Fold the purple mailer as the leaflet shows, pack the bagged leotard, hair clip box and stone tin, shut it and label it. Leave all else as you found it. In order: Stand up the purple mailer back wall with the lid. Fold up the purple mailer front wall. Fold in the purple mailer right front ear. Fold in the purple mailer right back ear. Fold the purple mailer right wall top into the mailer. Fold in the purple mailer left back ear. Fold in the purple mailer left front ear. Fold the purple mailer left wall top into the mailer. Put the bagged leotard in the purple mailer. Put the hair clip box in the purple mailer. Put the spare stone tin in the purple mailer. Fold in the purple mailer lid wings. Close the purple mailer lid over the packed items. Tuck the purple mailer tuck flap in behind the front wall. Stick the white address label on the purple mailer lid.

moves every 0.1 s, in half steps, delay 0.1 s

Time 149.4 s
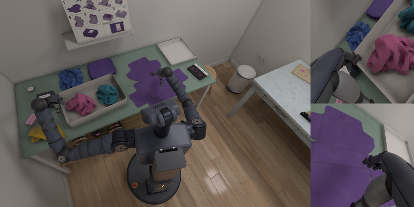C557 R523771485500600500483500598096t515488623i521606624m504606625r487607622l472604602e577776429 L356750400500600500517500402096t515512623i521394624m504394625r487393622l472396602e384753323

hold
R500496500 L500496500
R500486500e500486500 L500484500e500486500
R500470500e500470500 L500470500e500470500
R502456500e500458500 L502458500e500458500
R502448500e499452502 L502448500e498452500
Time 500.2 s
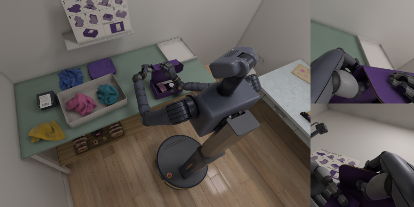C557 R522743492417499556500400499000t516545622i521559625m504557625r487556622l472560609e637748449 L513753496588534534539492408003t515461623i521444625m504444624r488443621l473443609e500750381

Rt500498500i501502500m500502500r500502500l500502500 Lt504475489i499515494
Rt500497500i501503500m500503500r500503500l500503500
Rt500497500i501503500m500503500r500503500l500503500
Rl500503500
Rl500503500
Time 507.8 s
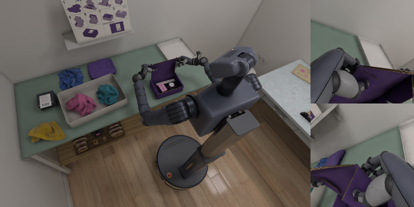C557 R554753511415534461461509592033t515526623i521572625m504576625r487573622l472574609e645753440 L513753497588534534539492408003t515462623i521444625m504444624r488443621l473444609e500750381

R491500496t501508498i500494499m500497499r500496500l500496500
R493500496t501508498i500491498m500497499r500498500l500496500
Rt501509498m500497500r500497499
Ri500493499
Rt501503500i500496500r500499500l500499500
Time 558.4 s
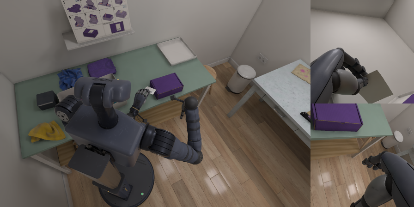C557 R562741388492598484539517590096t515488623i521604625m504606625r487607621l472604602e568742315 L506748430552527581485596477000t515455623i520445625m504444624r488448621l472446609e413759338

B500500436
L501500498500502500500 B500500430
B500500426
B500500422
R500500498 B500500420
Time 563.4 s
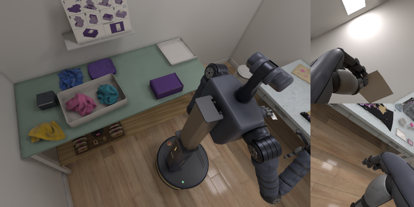C557 R715741326483598496594517529096t515488623i521604625m504606625r487607621l472604602e663742275 L710748396595527513473596497000t515456623i521445625m504444624r488448621l472446609e580759407

B500500519
L502502501 B500500525
R501500504 L500502502 B500500531
B500500537
B500500543
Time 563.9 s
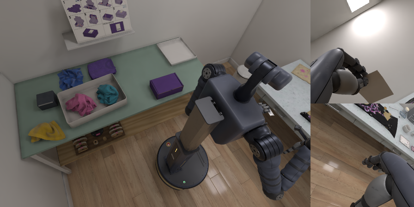C557 R718741339484598494591517538096t515488623i521604625m504606625r487607621l472604602e671742282 L706748408594527523474596494000t515456623i521445625m504444624r488448621l472446609e575759405

R500500502 B500500548
L500500502 B500500553
B500500558
B500500563
B500500567
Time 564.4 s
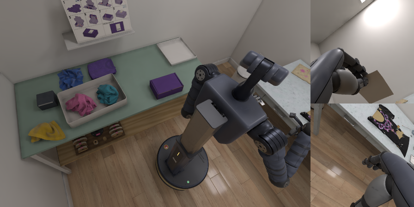C557 R721741362485598491582517554096t515488623i521604625m504606625r487607621l472604602e687742300 L696748427588527539475596489000t515456623i521445625m504444624r488448621l472446609e567759401

B500500571
L499500502 B500500574
B500500577
B500500580
B500500582
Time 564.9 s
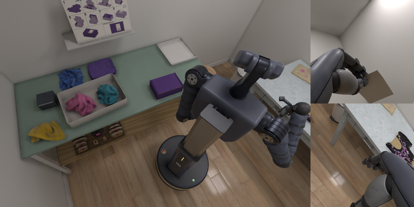C557 R716741397488598487564517575096t515488623i521604625m504606625r487607621l472604602e701742329 L675748453574527562479596483000t515456623i521445625m504444624r488448621l472446609e558759392

R498500500 B500500583
B500500584
B500500585
B500500586
B500500586
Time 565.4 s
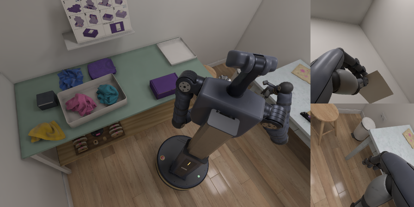C557 R700741433493598484538517591096t515488623i521604625m504606625r487607621l472604602e706742364 L643748474551527582485596477000t515456623i521445625m504444624r488448621l472446609e551759379

B500500584
B500500582
B500500581
B500500579
B500500576
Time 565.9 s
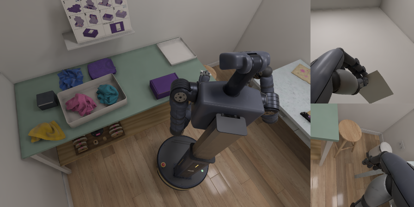C557 R673741462498598483508517598096t515488623i521604625m504606625r487607621l472604602e701742398 L606748483523527594493596474000t515456623i521445625m504444624r488448621l472446609e548759365

B500500572
B500500568
B500500564
B500500560
B500500556
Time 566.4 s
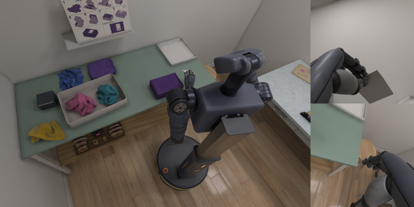C557 R645741479502598483482517597096t515488623i521604625m504606625r487607621l472604602e689742424 L575748482498527596500596473000t515456623i521445625m504444624r488448621l472446609e550759353

L502498500 B500500550
R502500500 B500500544
B500500539
B500500533
B500500527
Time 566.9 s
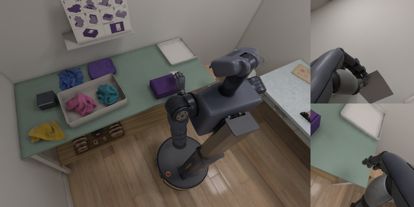C557 R624741486505598483466517592096t515488623i521604625m504606625r487607621l472604602e678742438 L555748477481527594505596473000t515456623i521445625m504444624r488448621l472446609e552759346

B500500521
B500500514
R502498500 L502500500 B500500508
hold
R502500500
